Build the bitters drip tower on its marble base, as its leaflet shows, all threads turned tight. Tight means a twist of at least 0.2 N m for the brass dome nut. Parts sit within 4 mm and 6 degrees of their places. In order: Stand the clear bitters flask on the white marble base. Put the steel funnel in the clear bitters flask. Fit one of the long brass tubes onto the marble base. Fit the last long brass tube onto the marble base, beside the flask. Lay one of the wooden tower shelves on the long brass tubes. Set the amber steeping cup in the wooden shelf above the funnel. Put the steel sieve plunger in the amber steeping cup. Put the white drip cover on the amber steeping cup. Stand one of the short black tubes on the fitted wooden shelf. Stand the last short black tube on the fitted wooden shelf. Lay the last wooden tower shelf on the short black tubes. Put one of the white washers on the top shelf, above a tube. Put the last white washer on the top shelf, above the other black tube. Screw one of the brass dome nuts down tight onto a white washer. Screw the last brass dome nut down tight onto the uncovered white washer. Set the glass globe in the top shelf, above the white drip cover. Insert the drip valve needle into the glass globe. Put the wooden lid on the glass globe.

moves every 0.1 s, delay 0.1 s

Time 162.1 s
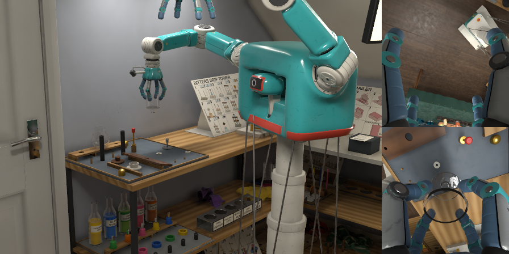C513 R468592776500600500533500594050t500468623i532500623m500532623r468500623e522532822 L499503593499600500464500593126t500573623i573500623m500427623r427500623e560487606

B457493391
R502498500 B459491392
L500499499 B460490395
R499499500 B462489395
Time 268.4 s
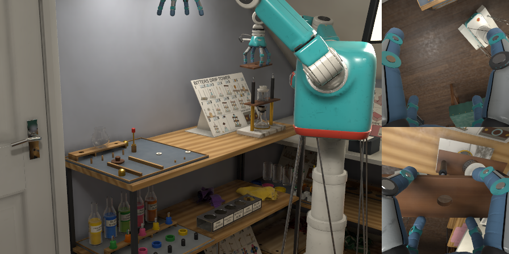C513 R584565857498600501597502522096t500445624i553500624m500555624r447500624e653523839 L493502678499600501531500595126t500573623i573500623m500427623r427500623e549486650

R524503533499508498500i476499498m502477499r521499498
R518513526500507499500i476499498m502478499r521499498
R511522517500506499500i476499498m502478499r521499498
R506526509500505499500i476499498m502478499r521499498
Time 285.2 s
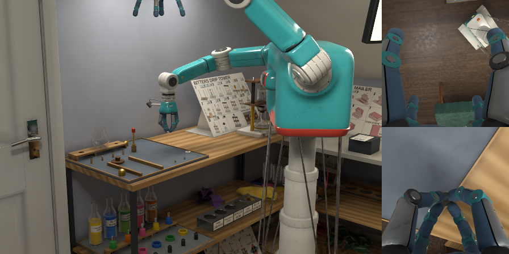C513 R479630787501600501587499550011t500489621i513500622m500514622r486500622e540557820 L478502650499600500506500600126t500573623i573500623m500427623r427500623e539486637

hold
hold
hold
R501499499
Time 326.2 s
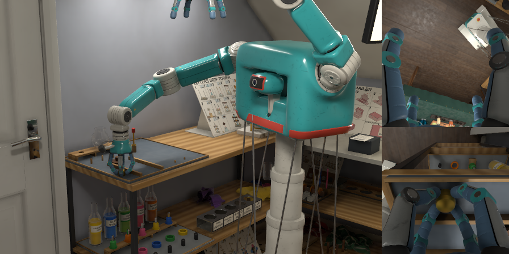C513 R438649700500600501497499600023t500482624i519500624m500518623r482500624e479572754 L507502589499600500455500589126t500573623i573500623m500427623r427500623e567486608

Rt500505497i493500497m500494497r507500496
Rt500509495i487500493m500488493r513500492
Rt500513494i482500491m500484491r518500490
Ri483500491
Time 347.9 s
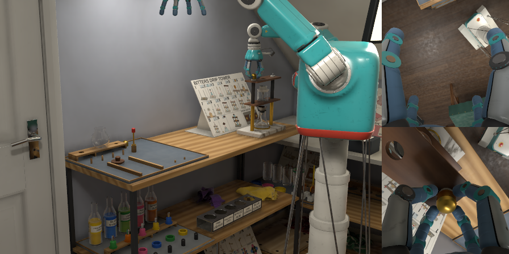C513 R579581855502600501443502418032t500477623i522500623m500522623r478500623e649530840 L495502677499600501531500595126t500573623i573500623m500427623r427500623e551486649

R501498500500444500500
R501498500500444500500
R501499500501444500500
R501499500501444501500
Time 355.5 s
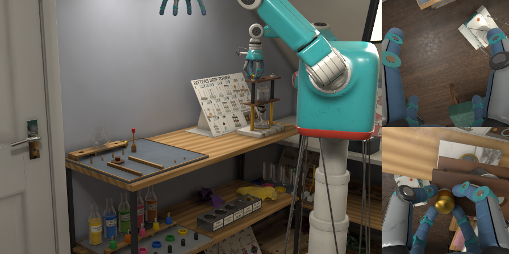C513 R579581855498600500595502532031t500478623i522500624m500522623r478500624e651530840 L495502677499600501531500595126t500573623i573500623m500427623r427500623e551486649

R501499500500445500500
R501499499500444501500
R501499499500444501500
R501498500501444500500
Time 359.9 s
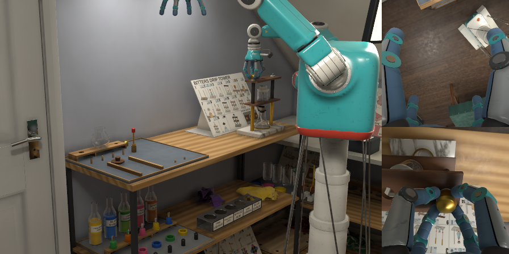C513 R579582855502600500401502490026t500481623i520500624m500520623r481500623e649529840 L496502677499600501531500595126t500573623i573500623m500427623r427500623e551486649

R501499500500496500500t500498500i502500500m500502500r497500500
R501499500500476500500
R501499499500456500500m500501500r498500500
R501499499500446500500
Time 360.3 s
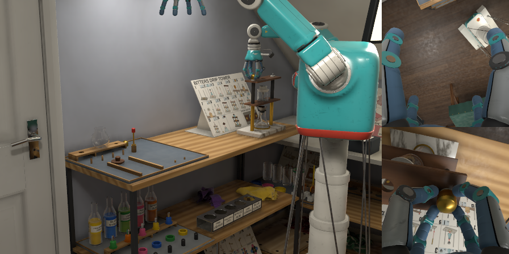C513 R579582855502600500406502466030t500478623i522500624m500522623r478500623e649529840 L495502677499600501531500595126t500573623i573500623m500427623r427500623e551486649

R501499499500444500500
R501499500500444500500
R501498500500444500500
R501498500501444500500
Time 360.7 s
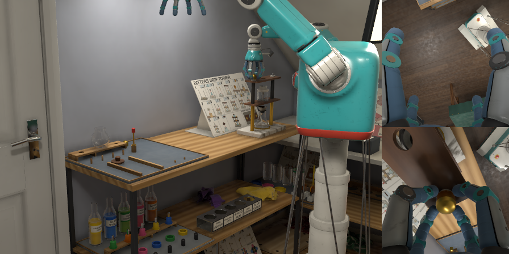C513 R579582855502600501461502408031t500478623i522500624m500522623r477500623e649530840 L495502677499600501531500595126t500573623i573500623m500427623r427500623e551486649

R501499499501445500500
R501499499500444500500
R501498500500444500500
R501498500500444500500
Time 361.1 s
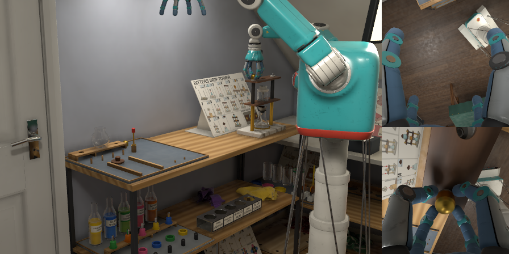C513 R579582855500600502542502409031t500478623i522500624m500522623r477500623e650530840 L495502677499600501531500595126t500573623i573500623m500427623r427500623e551486649

R501499500500444500500e502497499
R501499500500444500500
R501498500500444500500
R501499499500444500500
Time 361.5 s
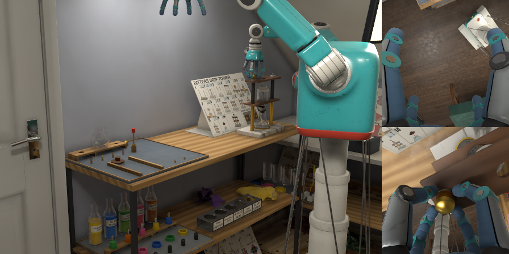C513 R579582855499600501596502470031t500478623i522500624m500522623r477500623e651529840 L495502677499600501531500595126t500573623i573500623m500427623r427500623e551487650

R501499499500444501500
R501499500500444500500
R501498500500444500500
R500499500500444500500
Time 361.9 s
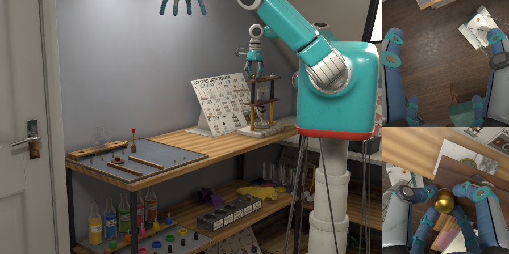C513 R579582855498600499586502551031t500478623i522500624m500522623r477500623e651530840 L496502677499600501531500595126t500573623i573500623m500427623r427500623e551487650

R501499500500444500500
R501499500501445500500
R501499500501445500500
R501498499500444500500e498498500
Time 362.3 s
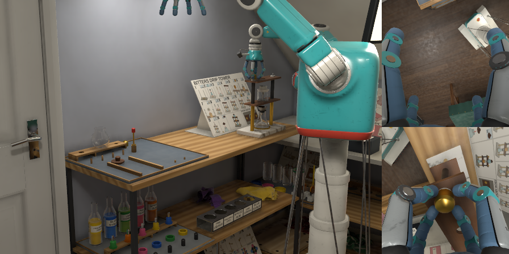C513 R579582855499600499520502598031t500478623i522500624m500522623r477500623e651531840 L495502677499600501531500595126t500573623i573500623m500427623r427500623e551487650

R501498499500444500500
R500498500500444500500
R501500500500444500500t500503501i495500500m500495500r504500500
R501499500500444500500t500504501i494500500r505500500
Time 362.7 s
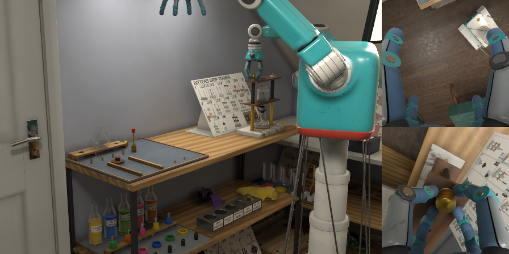C513 R579582855501600498441502580031t500478623i522500624m500522623r477500623e650531840 L495502677499600501531500595126t500573623i573500623m500427623r427500623e551486649

R500498499500448500500t500505500i494500500m500495500r505500500
R501499499500467500500t500506500i499500500m500494500r505500500
R501499500t500501500i500500499m500499500r505500500
Rt500504498i492500497m500493497r506500498
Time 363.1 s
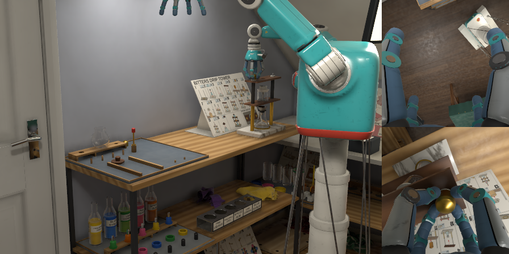C513 R579582854502600498405502532022t500482624i519500624m500518624r482500624e649532841 L495502677499600501531500595126t500573623i573500623m500427623r427500623e551486649

Rt500510495i483500492m500485492r513500493
R501499500t500512494i481500491m500483491r515500492
Rr514500492
R501498500500503500500t500512494i481500491m500483491r515500492
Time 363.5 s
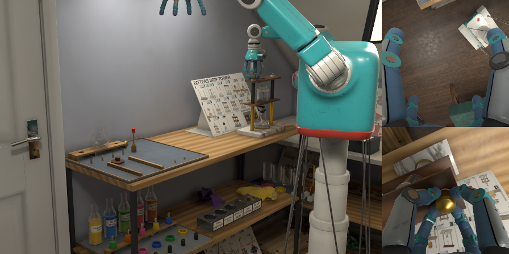C513 R579582854502600498405502532020t500483623i517500623m500517623r483500623e649532841 L495502677499600501531500595126t500573623i573500623m500427623r427500623e551486649

R501498500500521500500t500513493i480500489m500481490r517500490
R501498500500541500500i479500489m500481489
R501498500500550500500m500480489r518500490
R501498500500551500500t500514493
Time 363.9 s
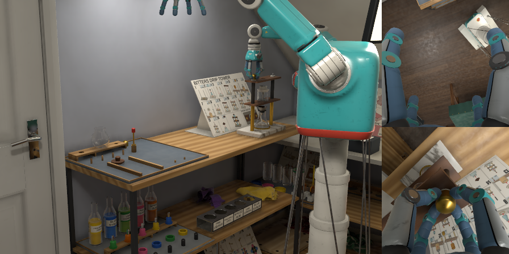C513 R579582854501600498426502567020t500483623i517500623m500517623r484500623e649532841 L495502677499600501531500595126t500573623i573500623m500427623r427500623e551486649

R501498500500552500500i478500488r519500490
R501498500500552500500t500515492i477500487m501478488r520500489
R501498501500551500500t500517491i475500485m501476486r523500487e502496499
R501498501500551500500t500518490i474500484m501475485r524500485
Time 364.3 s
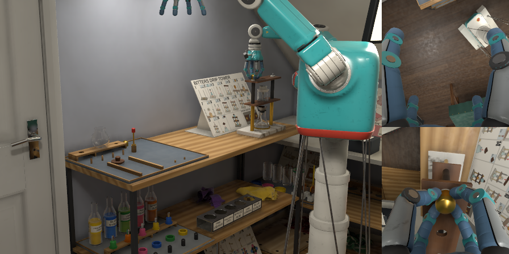C513 R579582854500600498494502600019t500483623i517500623m500516623r484500623e650532841 L495502677499600501531500595126t500573623i573500623m500427623r427500623e551486649

R501498500500552500500
R501498501500552500500m501475485
R501498501500552500500m501475485
R501498500501552500500
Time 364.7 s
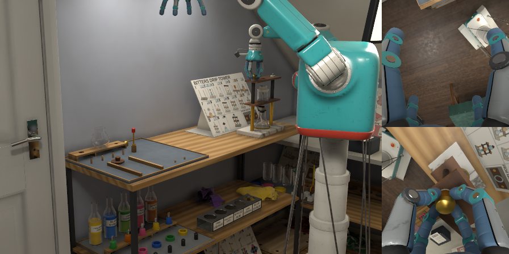C513 R579582854498600498565502576019t500483623i516500623m500516623r484500623e651531840 L496502677499600501531500595126t500573623i573500623m500427623r427500623e551486649

R501498501501551500500
R501498501500551500500
R501498501500552500500
R501498501500550500500
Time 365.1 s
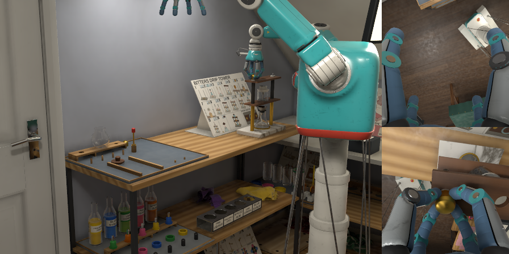C513 R579582854498600500600502510019t500484623i516500623m500516623r484500623e651531840 L495502677499600501531500595126t500573623i573500623m500427623r427500623e551486649

R501498501500541500500
R501498501500532500500e500496499
R501498501500528500500
R501498501500527500500
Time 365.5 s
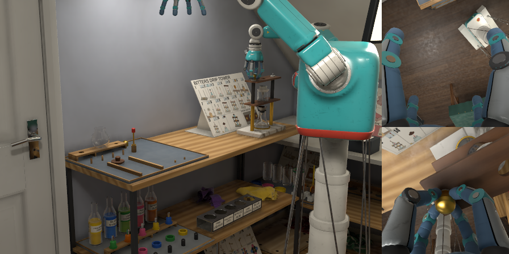C513 R579582854499600501589502454019t500484623i516500623m500517623r484500623e651530840 L495502677499600501531500595126t500573623i573500623m500427623r427500623e551486649

R501498501500526500500
R501498501500526500500
R501498501500526500500
R501498501501526500500
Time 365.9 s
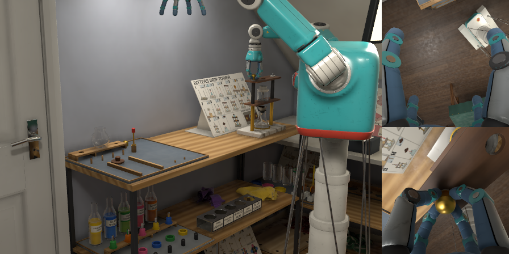C513 R579582854500600501564501423019t500484623i516500623m500517623r484500623e651530840 L495502677499600501531500595126t500573623i573500623m500427623r427500623e551486649

R501498501501526500500
R501498501500525500500
R501498501500520500500
R501498501500513501500
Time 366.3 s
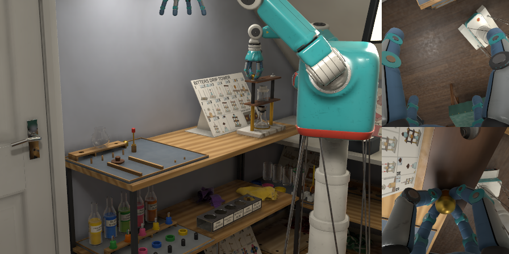C513 R579582854500600502532502405019t500484623i516500623m500517623r484500623e650530840 L495502677499600501531500595126t500573623i573500623m500427623r427500623e551486649

R501498500500509501500
R501498500500509500500
R501498501500509500500
R501498501500509500500
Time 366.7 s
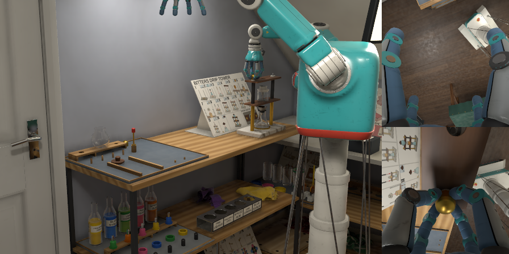C513 R579582854500600502517502402019t500484623i516500623m500517623r484500623e650530840 L495502677499600501531500595126t500573623i573500623m500427623r427500623e551486649

R501498500500509500500
R501498500500509500500
R501498500500508500500
R501498500500508500500
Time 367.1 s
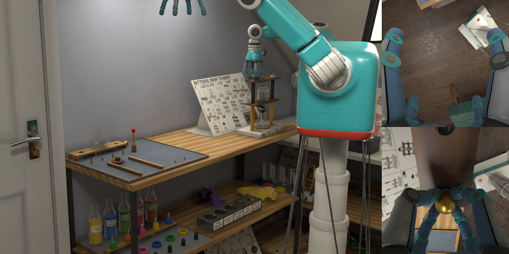C513 R579582854501600502504502400019t500484623i516500623m500517623r484500623e650530840 L495502677499600501531500595126t500573623i573500623m500427623r427500623e551486649

R501498500500509500500
R501498500500509500500
R501498500500509500500
R501498500500509501500t500517490i475501485m501475484r524501485
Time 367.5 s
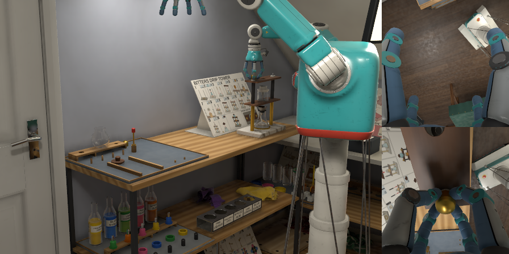C513 R579582854501600502492502400019t500484623i516500623m500517623r484500623e650530840 L495502677499600501531500595126t500573623i573500623m500427623r427500623e551486649

R501498500500509501500
R501498500500509500500
R501498500500509500500
R501498500500509500500
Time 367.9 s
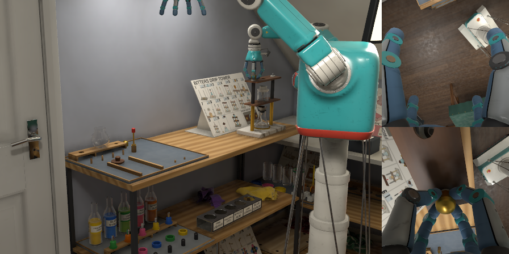C513 R579582854501600501479502402019t500484623i516500623m500517623r484500623e650530840 L495502677499600501531500595126t500573623i573500623m500427623r427500623e551486649

R501498500500509500500
R501499500500497500500
hold
hold
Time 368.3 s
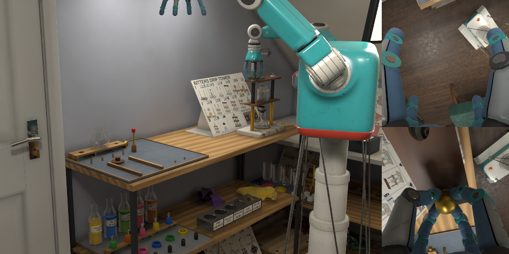C513 R579582854501600501477502403019t500484623i516500623m500517623r484500623e650530840 L495502677499600501531500595126t500573623i573500623m500427623r427500623e551486649

hold
Ri475501485m501475484r524501485
R501498500500504500500i475501485m501475484r524501485
R501498500500514500500i475501485m501475484r524501485
R501499500500522500500i475501485m501474484r524501485
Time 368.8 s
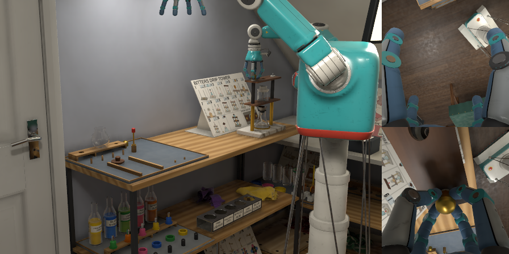C513 R579582854502600501472502404019t500484623i516500623m500517623r484500623e650530840 L495502677499600501531500595126t500573623i573500623m500427623r427500623e551486649

R501499500500525500500i475501485m501474484r524501485
R501498500500522500500i475502485m501474484r524501485
R501498500500513500500i475502486m501474484r524502485
Ri475502485m501474483r524502485
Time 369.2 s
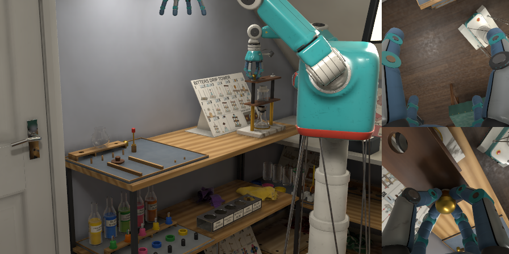C513 R579582854502600501443502418019t500484623i516500623m500517623r484500622e649530840 L495502677499600501531500595126t500573623i573500623m500427623r427500623e551486649

Ri475502485m501474483r524502485
Ri475502485m501474483r524502485
R501499500500503501500i475502485m501475484r524502485
R501499500500509501500i475502485m501475484r524502485
R501498500500514500500i475502485m501475484r524502485
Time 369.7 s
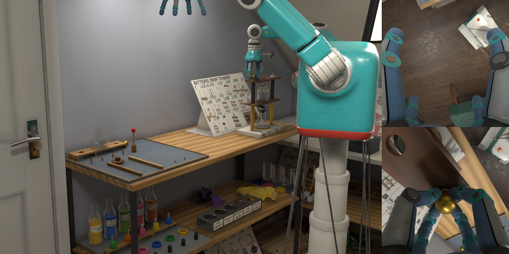C513 R579582854501600501440501420019t500484623i516500623m500517623r484500622e649530840 L495502677499600501531500595126t500573623i573500623m500427623r427500623e551486649

R501498500500516500500i475502485m501474484r524502485
R501499500500514500500i475502485m501474484r524502485
Ri475502485m501475484r524502485
R501498500500503500500i475502485m501475484r524502485
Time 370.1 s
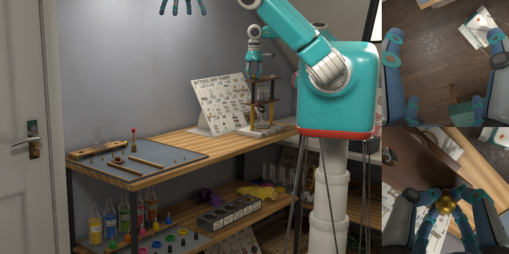C513 R579582854502600500426501433019t500484623i516500623m500517623r484500622e649530840 L495502677499600501531500595126t500573623i573500623m500427623r427500623e551486649

Ri475502485m501475484r524502485
Ri475502485m501475484r524502485
Ri475502485m501475484r524502485
Ri475502485m501475484r524502485
Ri475502485m501475484r524502485
Ri475502485m501475484r524502485
Ri475502485m501475484r524502485
Ri475502485m501474484r524502485
Ri475502485m501474484r524502485
Rt500514492i478502488m501478487r521502488
Rt500506497i490501496m501490496r509501496
Rt500499500i501500500m500501500r499500500
Rt500498500i502500500m500502500r498500500
Rt500497500i503500500m500503500r497500500
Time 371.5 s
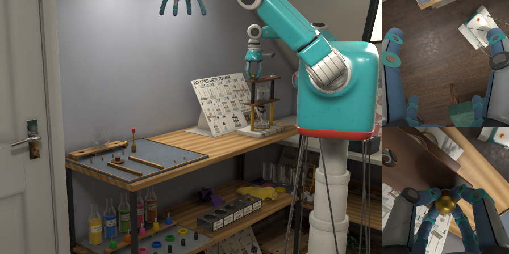C513 R579582854502600500425501434022t500483623i518500624m500518623r482500623e649530840 L495502677499600501531500595126t500573623i573500623m500427623r427500623e551486649

Rt500496500i503500500m500503500r497500500
Rt500494500i507500499m500506499r494500500
Rt500495500i506500499
Ri504500500m500504500
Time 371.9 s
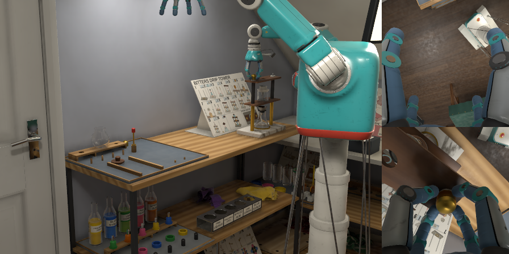C513 R579582855502600500425501434031t500478623i522500623m500522623r478500623e649530840 L495502677499600501531500595126t500573623i573500623m500427623r427500623e551486649

hold
R500498499t500499500
R500493499
R501487500
R503478501
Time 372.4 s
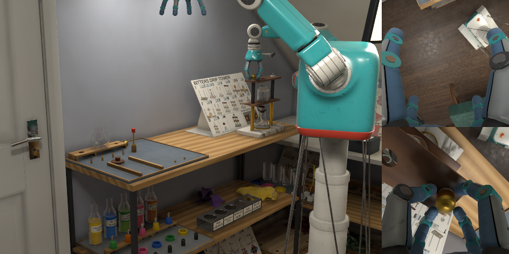C513 R579581854502600500425501434037t500475623i525500623m500525623r476500623e649530840 L495502677499600501531500595126t500573623i573500623m500427623r427500623e551486649

R505471502t500497500i502500500m500502500r497500500
R510467505500499500500t500489500i510500500m500510500r489500500
R516467508t500490500m500510500
R516474508
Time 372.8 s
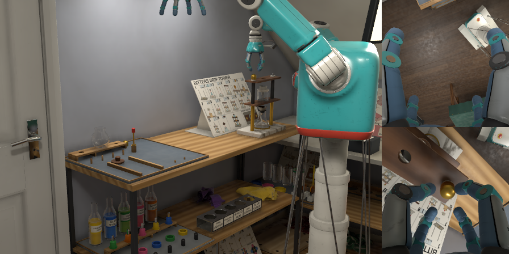C513 R581570856502600500425501434042t500471623i527500624m500528623r473500623e650528840 L495502677499600501531500595126t500573623i573500623m500427623r427500623e551486649

R512482505
R506490503
R502496501
hold
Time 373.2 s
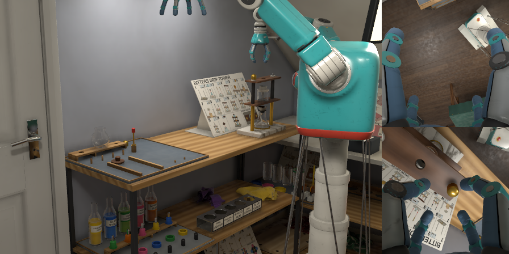C513 R586562858502600500425501434057t500465623i535500624m500535623r465500623e653525839 L496502677499600501531500595126t500573623i573500623m500427623r427500623e551486649

hold
hold
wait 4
R501499499 B500500501
B502500508
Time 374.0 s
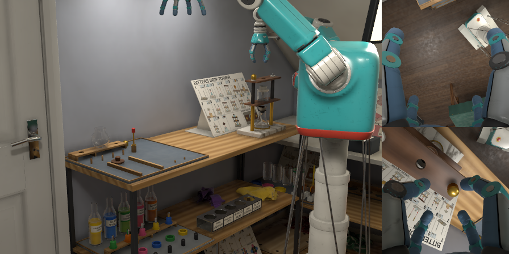C513 R586562858502600500425502434057t500465623i535500624m500535623r465500623e653525839 L495502677499600501531500595126t500573623i573500623m500427623r427500623e551486649

B505500518
B508500531
R499499499500499500500 L500499498 B511501542
R498499499 B513502551
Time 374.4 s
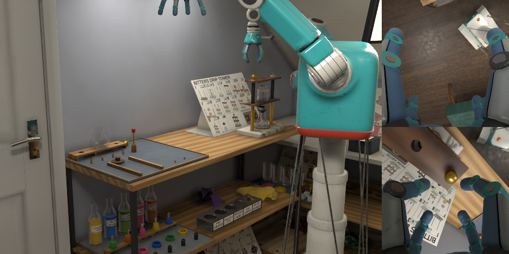C513 R575562856502600500429501429057t500465623i535500624m500535623r465500623e645525841 L495502671499600501526500597126t500573623i573500623m500427623r427500623e551486647

B516504559
R499499500 B518505564
R498499499 L499499499 B520507566
B521509567
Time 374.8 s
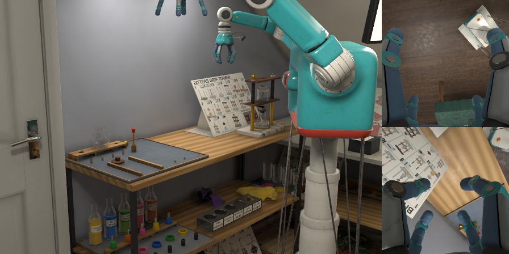C513 R538562845502600501445501417057t500465623i535500624m500535623r465500623e612525843 L495502648499600500507500600126t500573623i573500623m500427623r427500623e555486636

B522511562
B523513557
B523516557
B523518556
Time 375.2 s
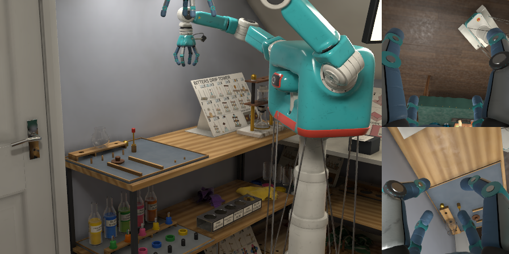C513 R494562821501600501467501406057t500465623i535500624m500535623r465500623e566526838 L501502619499600500482500598126t500573623i573500623m500427623r427500623e563486622

B522520555
B521522551
B519524544
R502498501 B516526536
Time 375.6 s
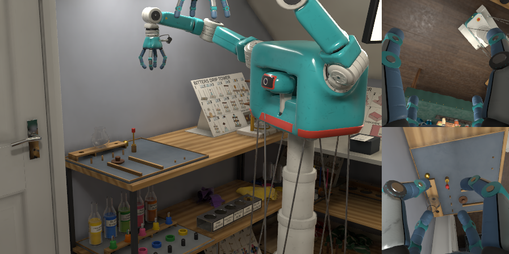C513 R459562791501600501489501401057t500465623i535500624m500535623r465500623e526526823 L511502596499600500461500592126t500573623i573500623m500427623r427500623e570486612

B514528528
B511529520
R501499501 L500499500 B508531510
L500499501 B504532501
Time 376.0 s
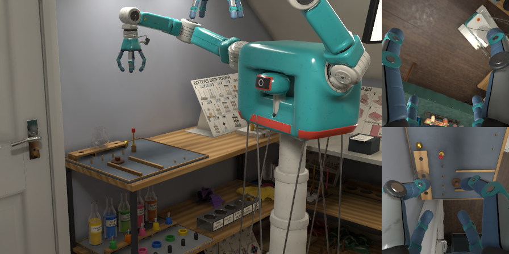C513 R441562768501600502503502400057t500465623i535500624m500535623r465500623e501525808 L519502582499600500448500586126t500573623i573500623m500427623r427500623e576486606

B501533490
R503498504 L503497504
hold
hold
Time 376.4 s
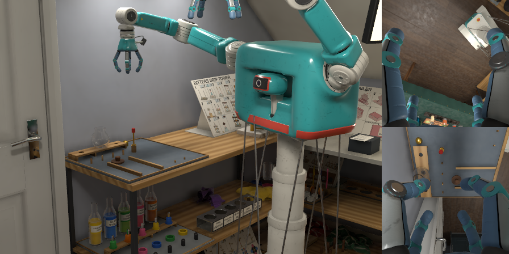C513 R440562769501600502502502400057t500465623i535500624m500535623r465500623e497525806 L517502582499600500449500586126t500573623i573500623m500427623r427500623e575486605

hold
hold
hold
hold
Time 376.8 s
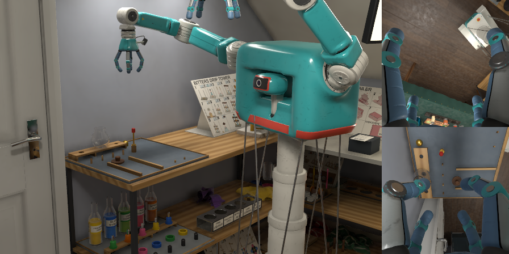C513 R440562769501600502502501400057t500465623i535500624m500535623r465500623e498525807 L516502582499600500449500586126t500573623i573500623m500427623r427500623e574486605

R502504502 B500500500
R503512504
R504524509
R506534508500499500500 L504498500
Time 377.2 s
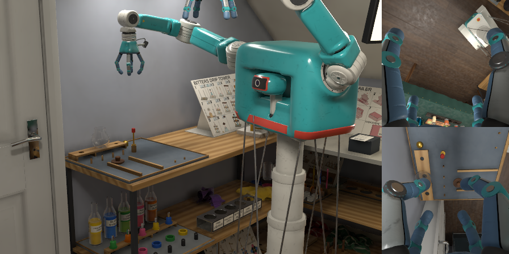C513 R440567771501600502501502400057t500464623i535500624m500535623r465500623e500525808 L514502582499600500450500587126t500573623i573500623m500427623r427500623e572486605

R510540511 L508497500
R510546514
R508549518 L499499501
R505549519 L497499501
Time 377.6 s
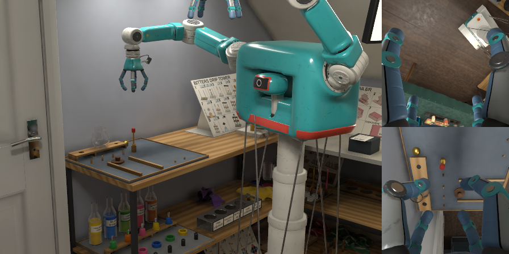C513 R444585775501600501502501400057t500464623i535500624m500535623r465500623e504526812 L517502581499600500449500586126t500573623i573500623m500427623r427500623e575486605

R504547522 L499499501
R502545524499500501500
R498540526 L501498502
R493536526
